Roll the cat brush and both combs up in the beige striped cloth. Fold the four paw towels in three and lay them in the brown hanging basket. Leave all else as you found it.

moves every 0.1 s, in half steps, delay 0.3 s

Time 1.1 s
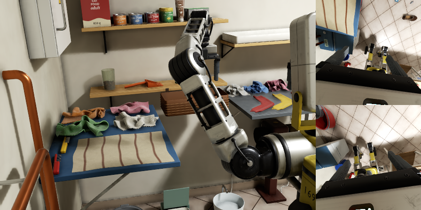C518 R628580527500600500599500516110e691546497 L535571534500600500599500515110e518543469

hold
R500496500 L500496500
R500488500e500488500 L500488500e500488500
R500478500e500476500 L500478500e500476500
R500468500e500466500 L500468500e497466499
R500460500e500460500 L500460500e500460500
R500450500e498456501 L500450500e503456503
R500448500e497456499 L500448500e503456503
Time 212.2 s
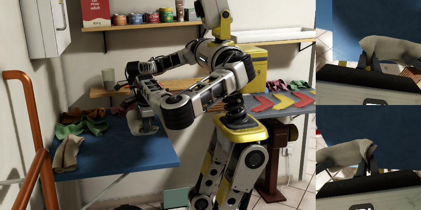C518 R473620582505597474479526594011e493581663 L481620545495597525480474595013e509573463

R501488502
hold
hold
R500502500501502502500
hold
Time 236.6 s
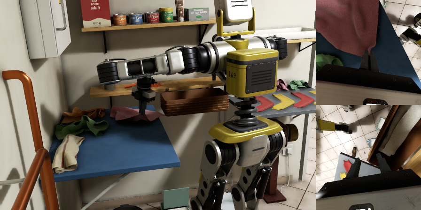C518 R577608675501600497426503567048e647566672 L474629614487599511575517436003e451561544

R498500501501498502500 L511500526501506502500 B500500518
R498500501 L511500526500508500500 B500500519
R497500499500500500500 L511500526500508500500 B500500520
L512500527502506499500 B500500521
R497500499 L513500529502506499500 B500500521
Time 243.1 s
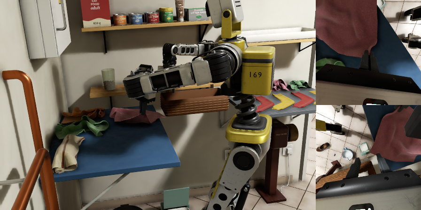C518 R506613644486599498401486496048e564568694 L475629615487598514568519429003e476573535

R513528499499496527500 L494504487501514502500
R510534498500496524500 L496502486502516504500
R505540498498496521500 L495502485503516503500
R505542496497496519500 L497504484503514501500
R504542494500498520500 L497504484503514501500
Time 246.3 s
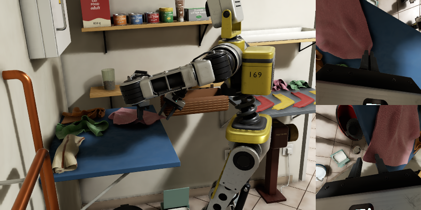C518 R499646647443582500418443500028e583585693 L472631604490597524538526411003e475573519

R498496501500500500493
hold
R497496499500500500494
R496494500500500500494
R496494500
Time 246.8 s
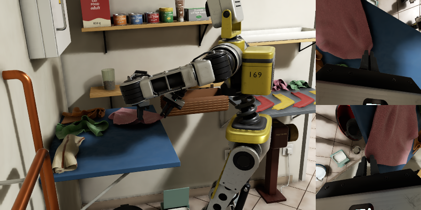C518 R498645647443582500418443500011e583585693 L472631604490597524538526411003e475573519

hold
hold
R500500500500500500490
hold
hold
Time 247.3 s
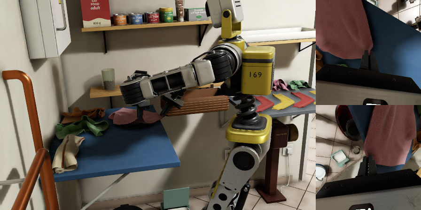C518 R497644647443582500418443500004e582585693 L472631604490597524538526411003e475573519

R496484502497500499500 L498496501499498498500
R494470501497500497500 L496494500501496497500
R492464501497502497500e490478507 L494494501503496497500
R494464501497502497500 L494496501503496497500
R495464502496502495500 L494494501500496496500
R493466503496502495500 L496494500500496496500
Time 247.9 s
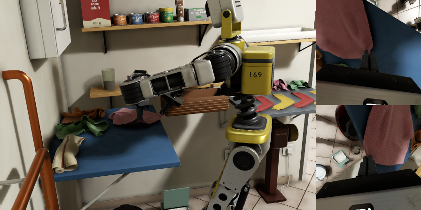C518 R497641647443582499418443501004e582583694 L471631604491597524539526412003e475573519

R492466501497502497500 L496494500501496497500
R491462500495500498500 L493490499503494497500
R484452498490502493500 L487468495503490492500
R474440496486506489500 L481446491503484488500
R469436494483506486500 L478436490504482485500
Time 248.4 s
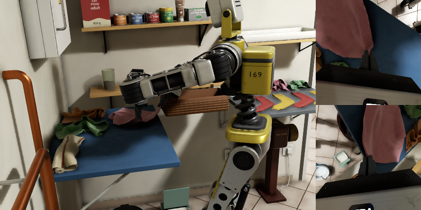C518 R495632648446584497416446504004e580578695 L470629604493597525544525414003e475573519

R469436494483506486500 L477436493506482484500
R471434493484506488500 L477434493506482484500
R470434491484506488500 L479434492504482485500
R476434491483506486500 L484434488504480485500e497470488
R480432489482506484500 L487434486505478482500
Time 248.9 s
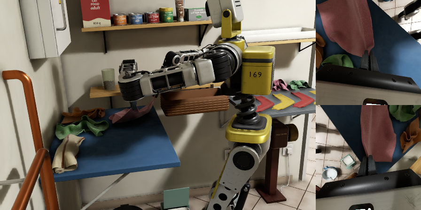C518 R488616647454588488411456514004e572573695 L465616602500596528558523422003e474568515

R482430488480506485500 L489430485505478482500
R482432488480506485500 L491430484505478482500
R484432489483508486500e461468486 L491432484505478482500
R484432488483508486500e463468486 L489434485505480482500
R485438487484506488500e468472486 L492438486506482484500
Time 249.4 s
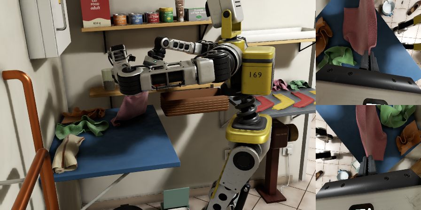C518 R482598644465590476408471525003e561568693 L461598599509594534574516435003e474561512

R491444489484506489500 L494444487505484487500
R493446490486506489500 L497446488504484489500
R493446488486504489500 L497446488503484488500
R491448489486504489500 L496446486505484487500
R491450489487504490500 L494450487503486488500
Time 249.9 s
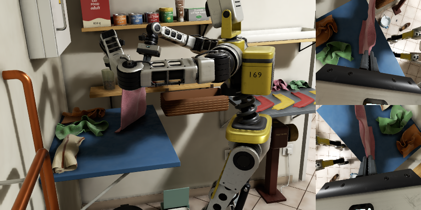C518 R478580641474589463407487534003e552560689 L458580595516590541586507450003e474556509

R495470493493504494500 L497470493503490492500
R499490498497502497500 L499490498501496497500
hold
hold
hold
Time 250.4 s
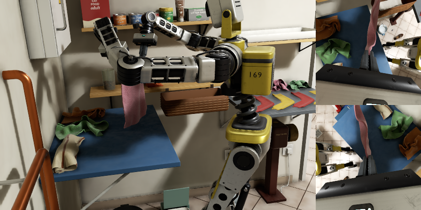C518 R476568638481587454408500538003e546555685 L457567592519587546592500462003e474552508

hold
R500500500
hold
hold
hold
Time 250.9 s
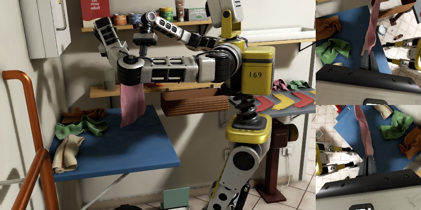C518 R476568638481587454408500538003e546555685 L457567592519587546592500462003e474552508

hold
hold
hold
hold
hold
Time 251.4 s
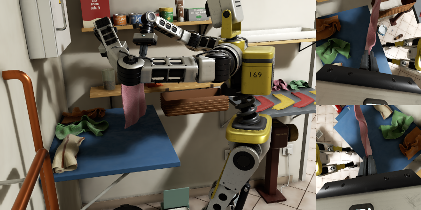C518 R476568638481587454408500538003e546555685 L457568592519587546592500462003e474552508

hold
hold
hold
hold
hold
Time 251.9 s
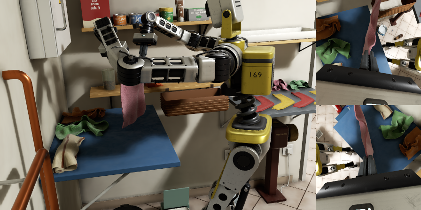C518 R476568638481587454408500538003e546555685 L457568592519587546592500462003e474552508

hold
B500500501
B501500507
B503500520
B506500535
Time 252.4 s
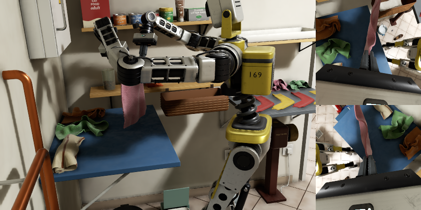C518 R476568638481587454408500538003e546555685 L457568592519587546592500462003e474552508

R498500496 B508500548
L498500496 B510501559
R499500498 B511501567
B511501571
R499500498 B511501573
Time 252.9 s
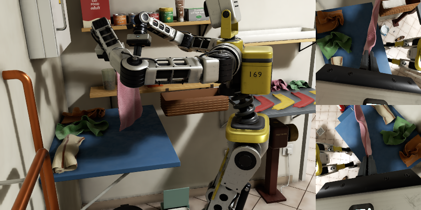C518 R468568628486587452404500529003e533555682 L454568581515587548596500471003e478552499

B511501572
B511500568
B510500560
L501500502 B508500550
R501500502 B506500538
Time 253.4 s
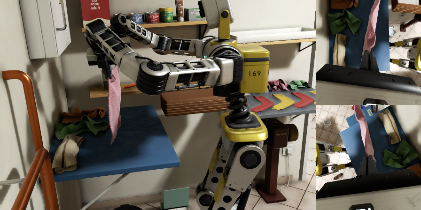C518 R449568595500587450400501501003e493555663 L449568545500587550600500500003e498552472

L501500502 B504500524
R500500504 B502500510
L500500504
hold
hold
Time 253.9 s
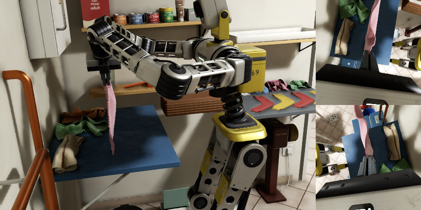C518 R443568577507587451401500486003e479555653 L450568528493586550599500514003e508552464

hold
hold
hold
hold
hold
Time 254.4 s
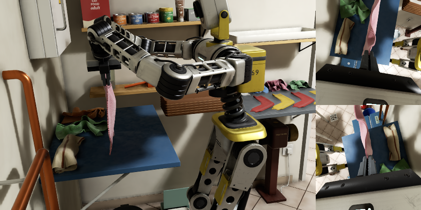C518 R443568577507587451401500486003e479555653 L450568528493587550599500514003e508552464

hold
hold
hold
hold
hold
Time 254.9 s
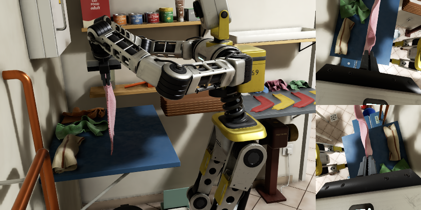C518 R443568577507587451401500486003e479555653 L450568528493587550599500514003e508552464

hold
hold
hold
hold
hold
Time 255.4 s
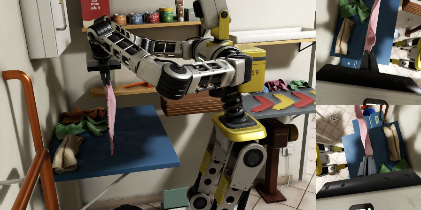C518 R443568577507587451401500486003e479555653 L450568528493587550599500514003e508552464

hold
hold
hold
hold
R487508499 L487508499
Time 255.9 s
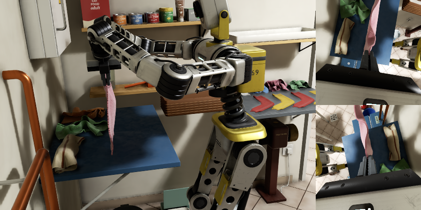C518 R443568577507587451401500486003e479555653 L450568528493587550599500514003e508552464

R474514501 L474514496
R467518499 L467518495
R469518498 L469518494
R471516498 L470516496
R473518499 L472518495
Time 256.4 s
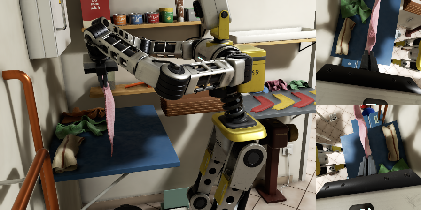C518 R439570577508587451401501486003e478556651 L446570527493587550599499514003e506553466

R494524501 L493524499
R517530503 L516532502
R528532505 L529534502
R530534504 L532534503
R535536504 L535536504
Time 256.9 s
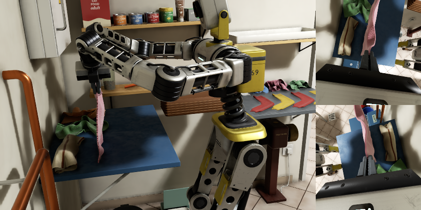C518 R435576577507587451401500486003e478559650 L443576527493587549599500514003e505556467

R539538505498498501500 L537536505
R542538506 L542536506503502501500
R542538506 L542538506e528518474
R542538506499498498500 L542540506e530512474
R542538506e522516530 L542538506e527514477
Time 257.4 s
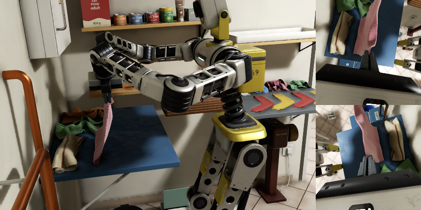C518 R444585578507586450401499486003e481564657 L451585528493586550599500514003e510561462

R540538506497498499500e521512528 L540538506500502500500
R540538506498496501500 L539538505503502501500
R542540506 L541540504
R542538506 L542538506
R542538506497498499500 L542538506500502500500
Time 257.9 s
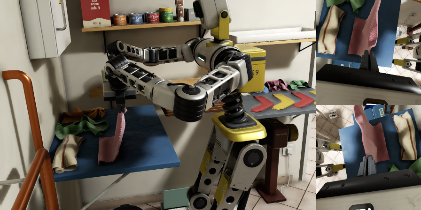C518 R455595579508586449401500484003e487569665 L462596530493586551599501512003e518566455

R540538506 L542538506
R540538506 L539538505502502499500
R542538506500498500500 L540538506
R542538506498498501500 L542540506
R542538506 L542538506501502502500
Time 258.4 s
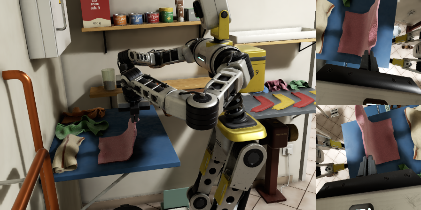C518 R466606581508585448401499483003e494574672 L474606531493585552599501512003e525570451

R540540506 L541538504
R540540506498498501500 L541538504
R542538506 L540538506502500499500
R539534505 L537536505
R523522503499498498500 L525522502
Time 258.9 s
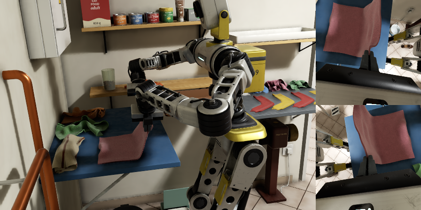C518 R477617583508585447402499482003e500577677 L485617532494585553599501510003e533574448

R507508501 L509508500
hold
hold
L499498498501500502500
hold
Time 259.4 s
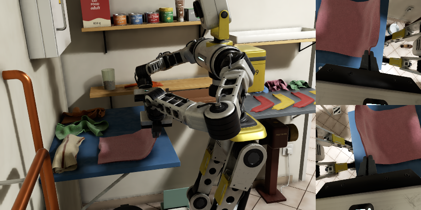C518 R484623583509584446402499481003e505579680 L491623533494584554600501510003e538576446

L500500500
hold
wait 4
R494508501497504497500 L490508498503498497500
R488518503495506493500 L483518497507496495500
R484522503495508493500 L481522495508496494500
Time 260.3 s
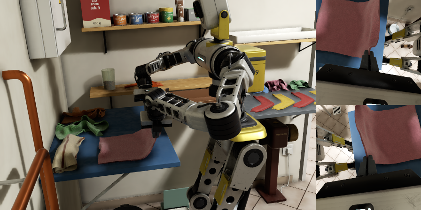C518 R484623583509584447402499481003e505579680 L491623533493584554600502510003e538576446

R484520503494510492500 L482522495508496492500
R485518500496512482500 L481518495506492484500
R482516499501514473500 L479514496506486473500
R479514498503516468500 L477514497506486469500e472506515
R479514498503518468500 L477514497505486467500
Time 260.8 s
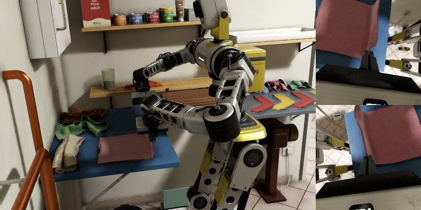C518 R481627584510581443401504487003e506581681 L487627532496581558599496512003e538578447

R481514497503518468500 L479514496503486468500
R481512497503516468500 L479512498503486468500
R483512497505514472500 L481512497500486471500
R483512497508514474500 L481512497498488475500
R484510498512512477500e477500477 L483510497494488476500
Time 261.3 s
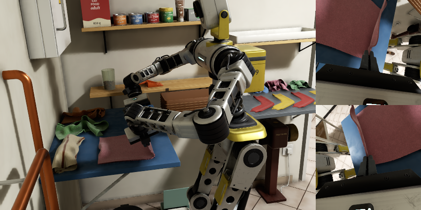C518 R476631584524578442405531502003e502584676 L482631532510577562592469523003e531581451

R484510498512510477500e477498477 L484510498494488476500
R484510498510510478500 L484510498494490476500
R484510498510512478500 L486510498493490475500
R484510498510512478500 L486510498493488475500
R484510498512510477500 L484510498494488476500
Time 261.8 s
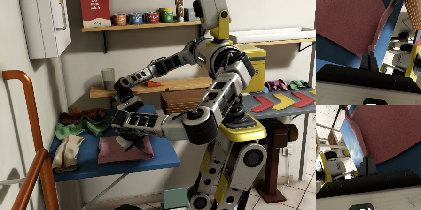C518 R471634583537575444417554518003e496586668 L476634531523575562577447535003e522583457

R486510498513508481500 L484510498493492479500
R486510498514508483500 L486510498491494480500
R488512497516506482500 L488510499488494479500
R488510497516506482500 L488510499488494479500
R487510499516506482500 L486510498488494479500
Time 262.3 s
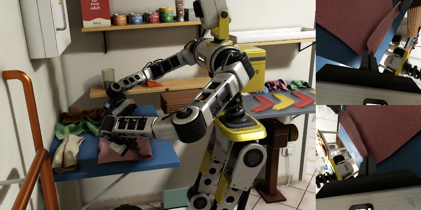C518 R467636582545572448430565530003e492587662 L472636530532573561562435544003e517584462

R487510501514506483500 L488510497489494481500
R493506499509504490500 L493506499493496488500
hold
hold
hold
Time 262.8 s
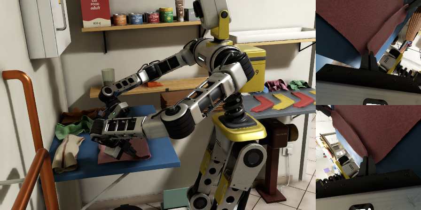C518 R463639582554571455444570543003e487587653 L469639530543571555546430554003e510584470

R493500499 L494502501
R487500499 L489502500
R484500498500498500500 L487502499
R485502500 L487500499500498500500
hold
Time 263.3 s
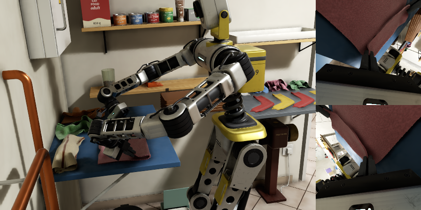C518 R462639582555571456445571544003e486587651 L468639530544571555544430555003e508584472

L498500501
hold
hold
R500498500500500500510 L500498500500500500510
R500494500500500500516 L500496500500500500516
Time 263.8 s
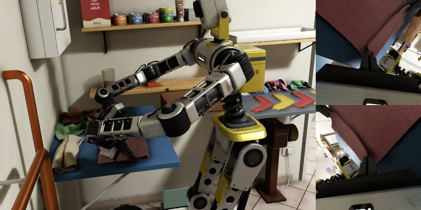C518 R460640581555571456444571544003e485587650 L466639530544571555544430556003e507584473

R500492500 L501494502
R501494497500500500509 L501494502500500500509
R501494497 L501492502
R500494500 L500494500
R493494505 L495496493
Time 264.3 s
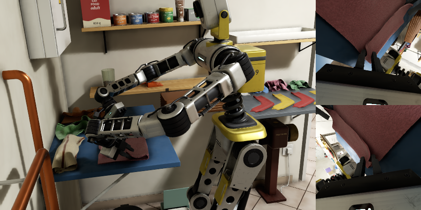C518 R460639581555571456444570544028e485587650 L466639530544571555544430556028e507584473

R487496510 L489498485
R484498514 L486498482
R482500514 L486498482
R482500514 L486498482
R482498514 L486498482
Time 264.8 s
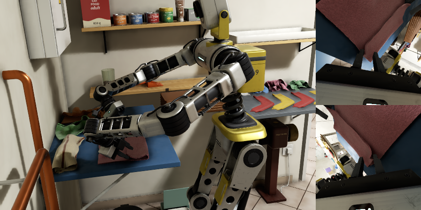C518 R458637583555571456444570544028e484586650 L465637528544571555544430556028e507583473

R480498515 L486498482
R481496513 L486494482498500501500e491486504
R483482510509500509500 L485482487491500509500
R482468504515500520500e492464517 L483468492480500515500
R482458504519500524500 L483460492475498518500
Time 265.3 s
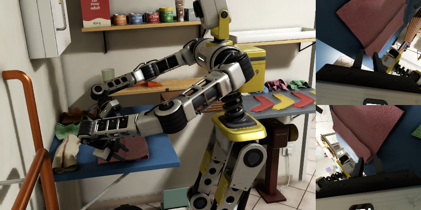C518 R453637587555571456444571544028e483585648 L461637523544571555544430556028e505582475

R480462500520500526505 L480462494476498519505
R474478490521500528500 L473478503474500520500
R467496480521500528505 L464496514472500521507
R463506475523498527500 L459504520471500524500
R462506473523498527505 L459504520471500524505
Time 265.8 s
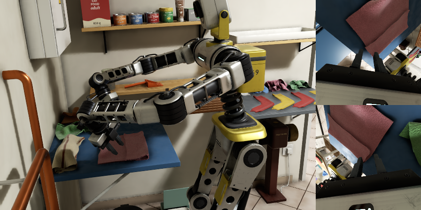C518 R448628587540586468432551553033e481577651 L456628521532586541553448568033e505574471

R462504473522500530500 L461504520470498522500
R463504475522500530505 L461504520470498522505
R463504475522498530500 L461504520472500521500
R465502476521498528500 L462502517474500520500
R480500485514500516500 L475502509484500514500
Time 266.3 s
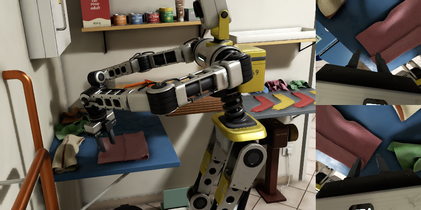C518 R438629581516598488422520560048e477572643 L445629526512598515559481578048e499568478

R493500494 L491500504494500507500
R498500501501500502500
hold
hold
R499512503497500499500 L500514496
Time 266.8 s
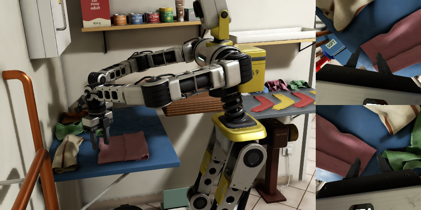C518 R432630576500600500420500561048e475570634 L439630529500600500561500579048e495566485

R497526503497500499503 L499526494501500497503e501504502
R494532507499500498500 L499532494
R496530506499500498500 L499528494502500499500
R496530506499500498500 L500530491504500498500
R496530506499500498500 L499530492
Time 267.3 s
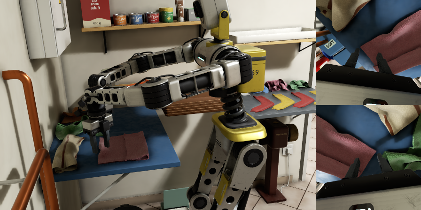C518 R432633577500600499420501561051e475571635 L438633528501600500561499579051e495567485

R496530506499500498500 L498530495502500499500
R495530504497500499503 L500530496
R496522502 L500522496
R500514500 L499514498
R500510500 L500510500
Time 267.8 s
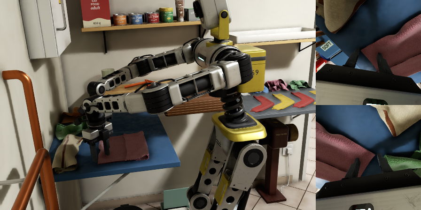C518 R431641579502600499420503561051e476575634 L438641527502600502561497579051e496571486

R500510500 L500510500
L500506500500500500503
L500504500500500500503
L500506500500500500503
hold
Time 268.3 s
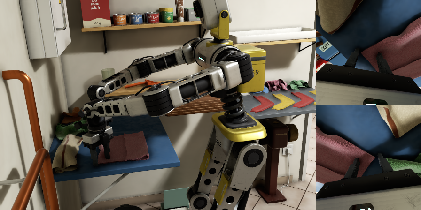C518 R430644579502600498420503560054e476577633 L438644526502600503561497579051e496573486

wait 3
R502504499502500499492 L503504503499500498493
R505504498501500497486 L504504505499500498486
R507504495 L504504505
R505504498500500500492 L504504505500500500493
R507504495e498494501 L505504507502500499500
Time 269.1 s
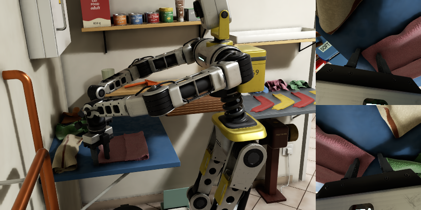C518 R431644579503600498420503560050e476577633 L438644526502600503561496579047e496573486

R505504498499502498494 L505504507502500499493
R509504496 L506504508501500497500
R507506497499500498494 L507504506501500497494
R507504497498498496500 L507504506
R507504497498500496493 L504506505504500498493
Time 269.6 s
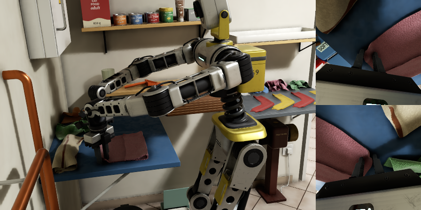C518 R432644578504600497421505561026e476576633 L439644528503600504561495579026e496573486

R508504494498500496500 L505504507503500497500
R507504497498500496500 L504504505503500497500
L504504505
hold
hold
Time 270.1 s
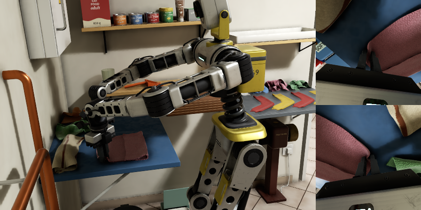C518 R434644576506600495421508560013e476577633 L441644530505600506561492579012e496574486

hold
R505504498496500495493 L503504503503500497494
R507502495494500492493 L505502507507500495494
R505502496496500495494 L504502505507500495500
R504502498499500498500
hold
